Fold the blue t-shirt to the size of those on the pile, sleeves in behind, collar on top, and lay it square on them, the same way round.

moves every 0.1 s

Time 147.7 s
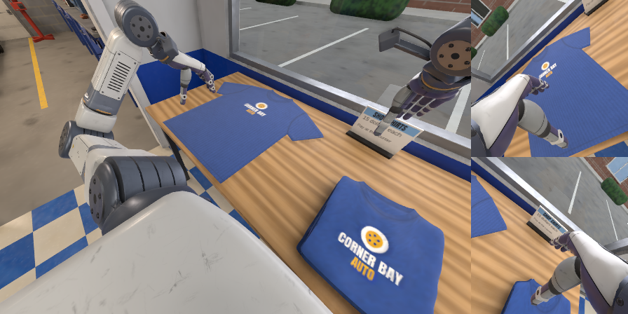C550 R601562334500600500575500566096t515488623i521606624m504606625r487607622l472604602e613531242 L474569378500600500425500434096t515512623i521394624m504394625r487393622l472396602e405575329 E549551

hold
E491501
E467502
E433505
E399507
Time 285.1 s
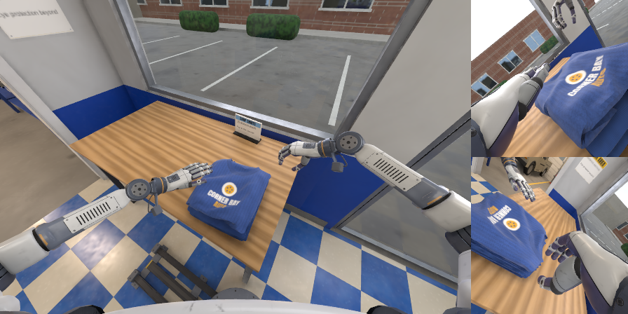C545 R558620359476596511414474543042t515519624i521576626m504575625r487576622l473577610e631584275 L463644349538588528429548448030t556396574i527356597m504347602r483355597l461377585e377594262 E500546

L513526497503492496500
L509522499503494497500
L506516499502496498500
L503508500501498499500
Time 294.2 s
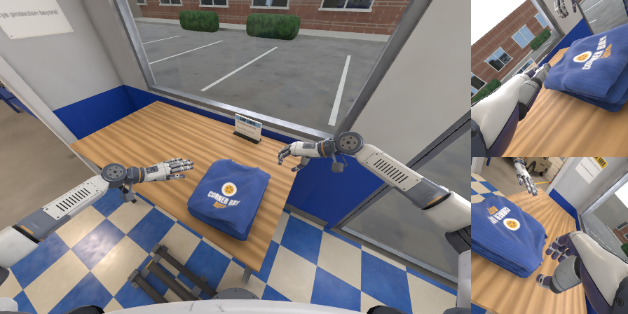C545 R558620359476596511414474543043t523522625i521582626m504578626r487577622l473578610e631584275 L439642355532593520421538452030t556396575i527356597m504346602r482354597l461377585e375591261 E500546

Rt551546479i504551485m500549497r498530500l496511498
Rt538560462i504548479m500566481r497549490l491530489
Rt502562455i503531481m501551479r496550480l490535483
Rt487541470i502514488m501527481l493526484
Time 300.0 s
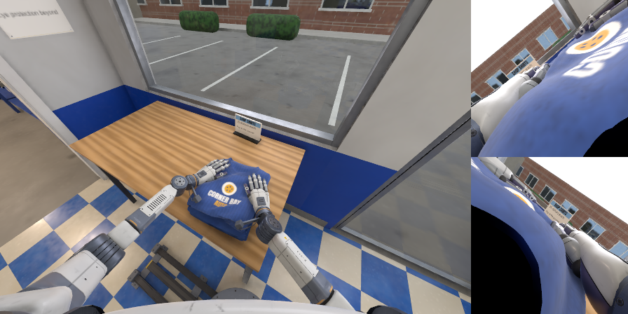C545 R526670351495585553494447585029t552605574i527644596m504653602r482645597l460623585e578636238 L482669378540585535437553444030t555396575i527356597m504346602r482354597l461377585e413620278 E500546

R500504501l500500499 L500503500
L500504501r500499498
Rl499500499
Lr500499497
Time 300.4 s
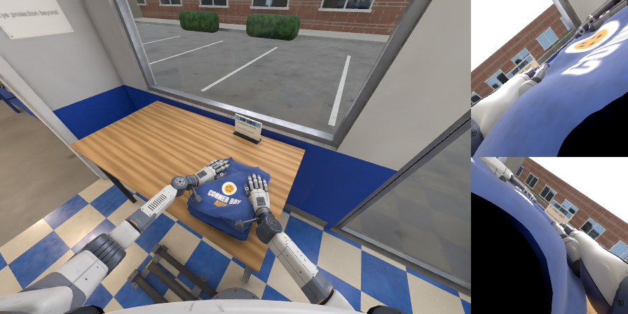C545 R526670352495585553494447585029t551605574i527644596m504653602r482645597l460623584e578636238 L482670378540585535437553444030t555396575i527356597m504346602r482355597l461377585e414620278 E500546

Lr500499497
Rl500499501 Lr500499496
hold
Lt501500500i499501500r500499496
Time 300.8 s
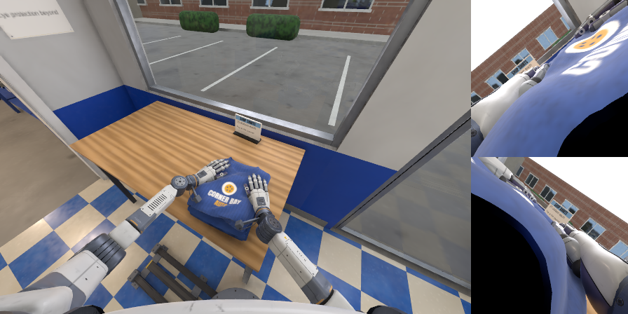C545 R526670352495585553494447585029t551605574i527644596m504653602r482645597l460623584e578636238 L482670378540585535437553444030t555396575i527356597m504346602r482355595l461377585e414620278 E500546

Lr500501501
Rl500500501 Lr500500501
Li500500499r500500502
Lt501500500i500499500r500500502
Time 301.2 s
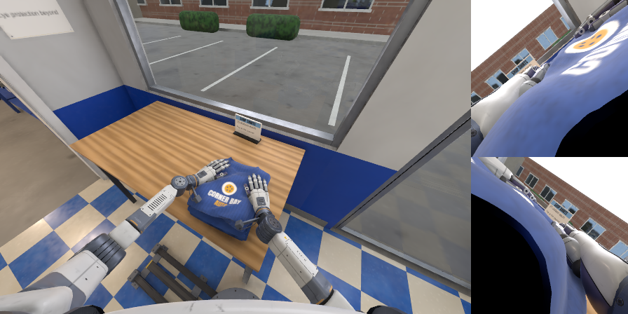C545 R526670352495585553494447585029t551605574i527644596m504653602r482645597l460623585e578636238 L482670378540585535436553444030t556396574i526357596m504346602r482354596l461377585e414620278 E500546

Rl501499501 Li500500501
Lt499499500i500500501
Lr500500499
Lt501500500
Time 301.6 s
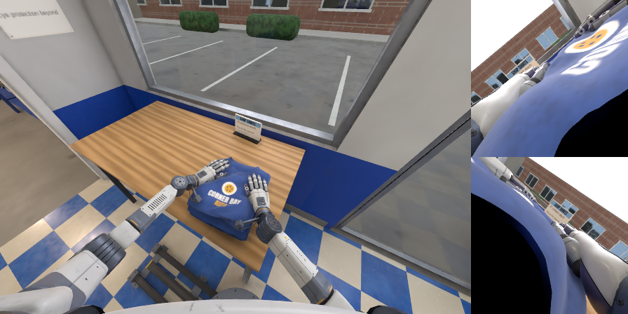C545 R526670352495585553494447585029t551605574i527644596m504653602r482645597l460623585e578636238 L482670378540585535436553444030t557396574i526356597m504346602r482355597l461377585e414620278 E500546

Lt501500500r500501500
Li501501500
Lt498500501r500500501
hold
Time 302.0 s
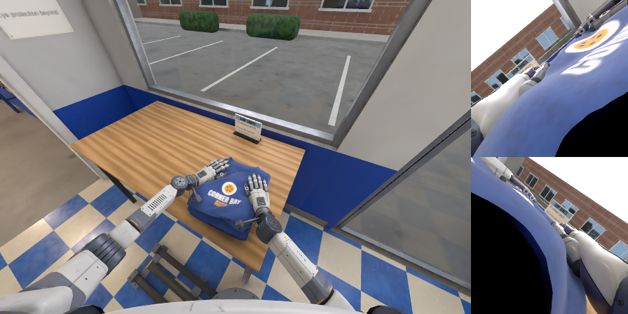C545 R526670352495585553494447585029t551605574i527644596m504653602r482645597l460623585e578636238 L482670378540585535437553444029t556396574i527357597m504346602r482354597l461377585e414620278 E500546

Lt498500501
Rl500499501
hold
Rl499500500
R501501500 L500501500
R501499500 L500499500t501500500
R500497501 L500497500
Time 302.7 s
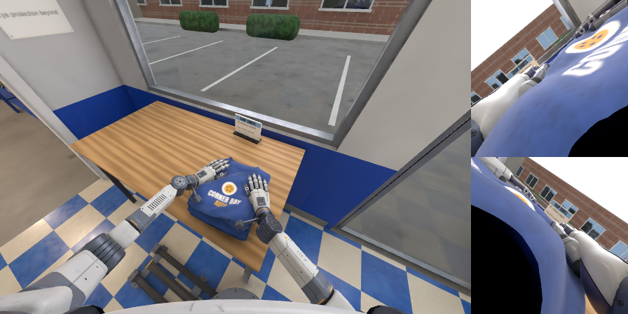C545 R526669351495585553494447585029t551605574i527644596m504653602r482645597l460623585e579636238 L482669378539585535436553444029t555396575i527357596m504346602r482355597l461377585e413620278 E500546

R500494501 L500494500
R500491500 L500492500t501500500
R500489500 L501490500
R500488500t502500500 L501489500t501500500
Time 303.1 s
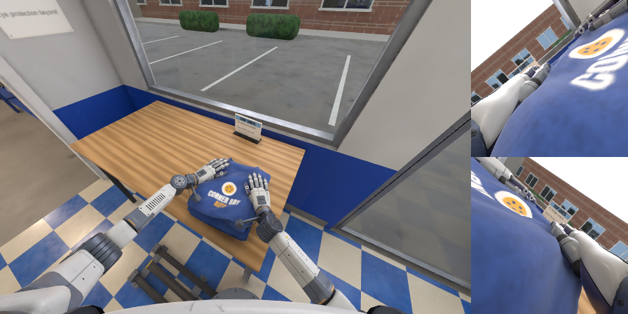C545 R526667351496585553494447585029t552605574i527644596m504653602r482645597l460623585e579636238 L482667378539585535437553444030t557397574i527357597m504346602r482355597l461377585e411619278 E500546

R500487500t503499500l501500500 L500487501t499500500
R500486500t503499500 L499486501t499500500
R500486500500500499500 L500485500t499500500
R500486500 L500486500
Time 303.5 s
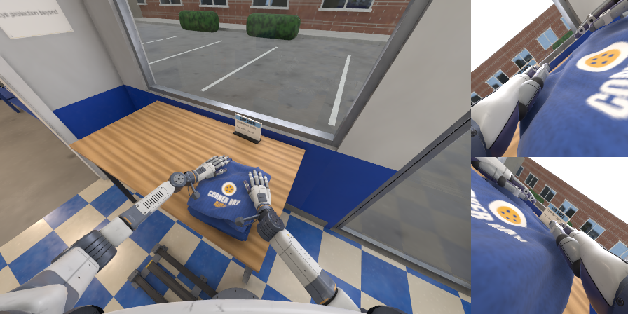C545 R526662351496585553494447585030t555604574i527644596m504653602r482645597l460623585e581636239 L482663378540585535437553444030t556396574i527357597m504346602r482355597l461377585e408617279 E500546

R500487500 L500487500500501500500
R500488500501499500500 L500487500
R500490499500498500500 L497488500
R498491495500495500500 L494488499499501501500
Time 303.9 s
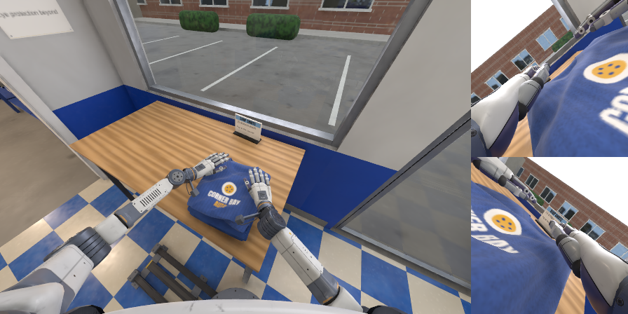C545 R526657351496585553492447584030t555604574i527644596m504653602r482645597l461623585e582635240 L481657378540585535436553444030t555396574i527357597m504346602r482355597l461377585e405614280 E500546

R496491491500493500500 L489489498498502502500
R493492485500492500500 L482489498498503502500e484487501
R491492481500492500500 L476490497498503502500
R489493478500492500500 L471490495499503502500
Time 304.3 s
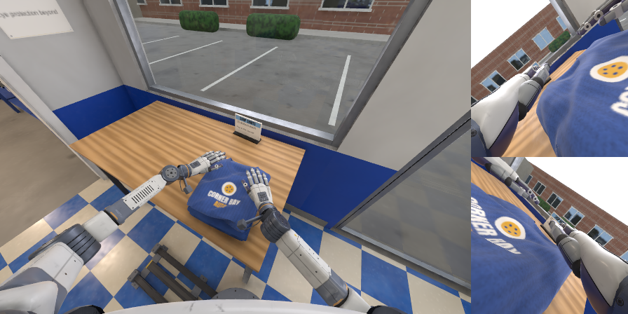C545 R523654346491585552484447583030t555604574i527644596m504653602r482645597l461623585e588633239 L475653377539587532433550445030t555396574i527357597m504346602r482355597l461377585e400610280 E500546

R489495477500492500500e516494494 L469490494498503502500
R488497477500491500500e515494495 L470491493498503502500
R488498478500491500500e514494495 L469490493498502502500
R488500478500492500500 L469491491498503502500
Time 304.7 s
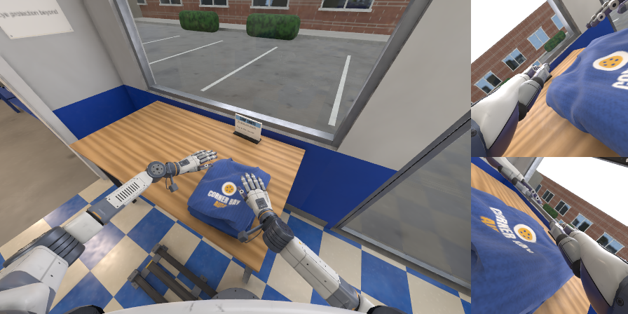C545 R519652338485585551475447581030t555604574i527644596m504653602r482645597l461623585e593631237 L464649375537588529430547447030t556396574i527357597m504346602r482355597l461377585e393606277 E500546

R488502478500492500500 L466490489498503503500
R487504476499492500500 L464490486498504503500
R487506476499492500500 L462490484498504503500
R488508477500493500500 L463491483497504503500
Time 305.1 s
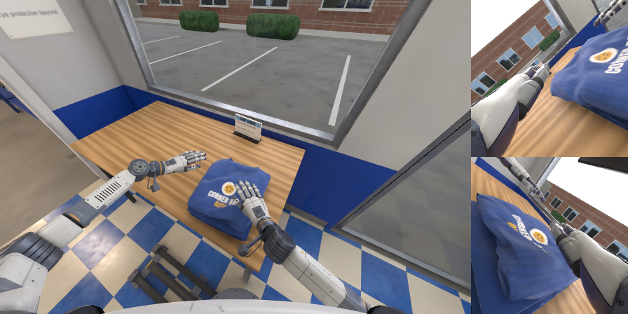C545 R515653330481585549468447578030t555604574i527644596m504653602r482645597l461623585e596630233 L452646370535590526426544448030t556396574i527357597m504346602r482355597l461377585e386601272 E500546

R489508480500492500500 L465491484497504503500
R492509485500492500500 L470492485497504504500
R495509490500493500500 L477493487498504503500
R497510495 L483495490498503502500e489487494
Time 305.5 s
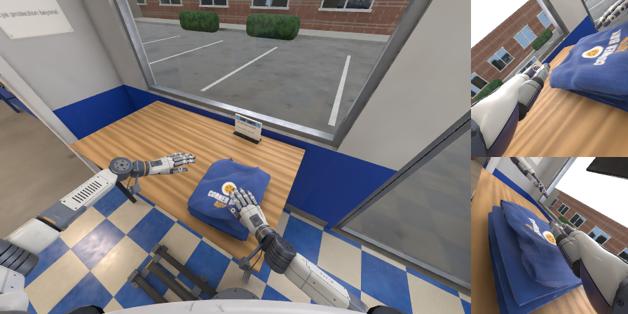C545 R511657323476585547459447574030t555604574i527644596m504653602r482645597l461623585e598629231 L439643364532592521421538451030t556396574i527357597m504346602r482355597l461377585e380596267 E500546

R499509498500498501500 L488495492499501501500e491489495
R500510500 L490496493499500501500
R500511500 L492496493499500501500
R500512500 L493497493499500501500
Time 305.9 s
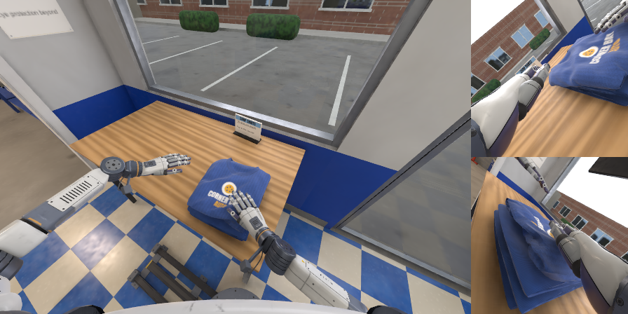C545 R510660322474585547458447573030t555604574i527644596m504653602r482645597l461623585e598629230 L435641361531593520421537452030t556396574i527357597m504346602r482355597l461377585e377593265 E500546

R500512500 L494496494499500501500
R500512500 L495497495499500501500
R500512500 L497498497
R500510501 L497499498500500501500
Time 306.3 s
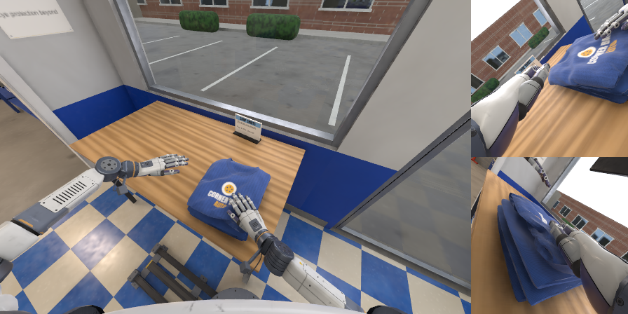C545 R510665322474585547458447573030t555604574i527644596m504653602r482645597l461623585e596630228 L433640359530594518420535451030t556396574i527357597m504346602r482355597l461377585e376591264 E500546

R500509501 L498499498
R500508500
R500507499
R501506500 L499500500499500500500
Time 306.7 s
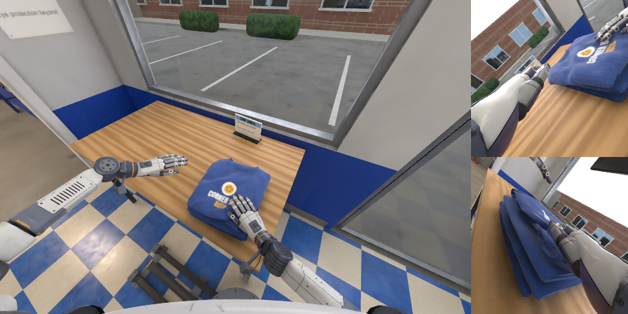C545 R510668322474585547458447574030t555604574i527644596m504653602r482645597l461623585e594630227 L432639358529594519420535451030t556396574i527357597m504346602r482355597l461377585e375590263 E500546

R500504500
Rt501500500
hold
hold
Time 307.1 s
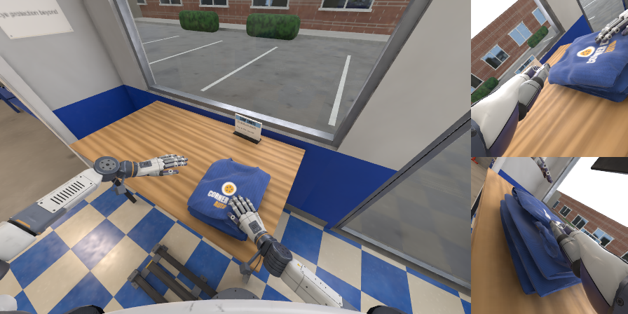C545 R510669322474585547458447574030t556604574i527644596m504653602r482645597l461623585e594630227 L432639358529594518420534451030t556396574i527357597m504346602r482355597l461377585e375590263 E500546

Rt501500500
hold
R500501501t499500500
R500502501t497501500
R500503501
R500503500t499500500
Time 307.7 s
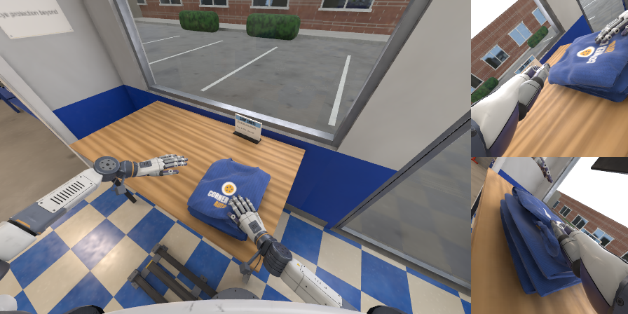C545 R510669322474584547458447573030t556604574i527644596m504653602r482645597l461623585e594630227 L432639358529594518420534451030t556396574i527357597m504346602r482355597l461377585e375590263 E500546

R500503500
hold
R500503500t501499501l499500500
R500503500
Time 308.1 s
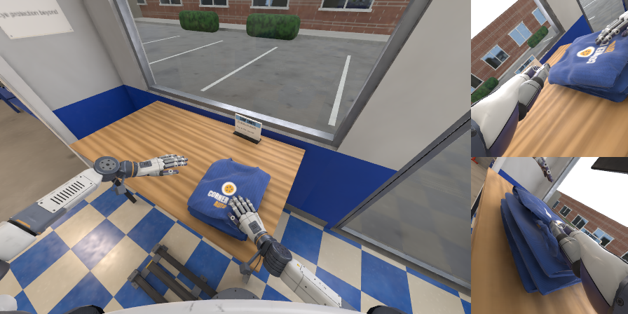C545 R510670322474584547458447574030t555604574i527644596m504653602r482645597l460623585e593631227 L432639358529594518420534451030t556396574i527357597m504346602r482355597l461377585e375590263 E500546

hold
R500502501t501500500
R500503501
Rl500499501
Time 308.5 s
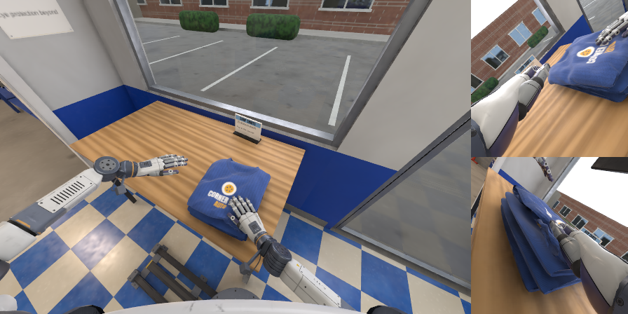C545 R510670323474584547458446573030t556604574i527644596m504653602r482645597l460623584e593631226 L432639358529594518420534451030t556396574i527357597m504346602r482355597l461377585e375590263 E500546

R500503500
Rt500500501
R500503500499500499500r501499500l500499501
hold
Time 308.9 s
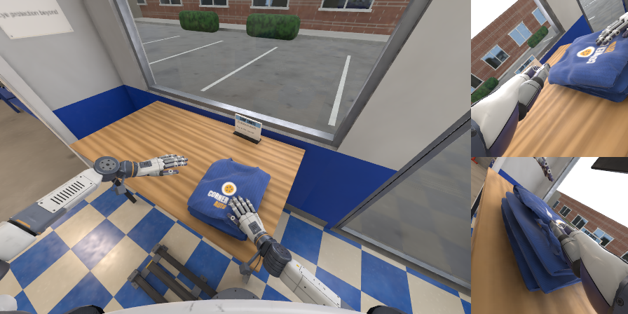C545 R510671322474585547458447574030t556604574i527644596m504653602r482645597l460623585e593631226 L432639358529594518420534451030t556396574i527357597m504346602r482355597l461377585e375590263 E500546

Rt499500501i500499501
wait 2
Rt501499501r500500501
R500500500500500500500
R500499501
